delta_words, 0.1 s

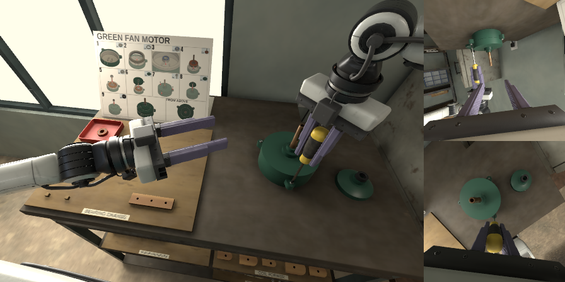R 216 358 274, 0 100 0, 58 0 -82, 29. L 7 310 297, 93 6 35, -35 0 94, 60. Base. Head 12 49. Camera 535, 0 75 66, 100 0 0

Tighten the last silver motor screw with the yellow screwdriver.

R down 2 cw 30 close 29 L right 0 B500500500
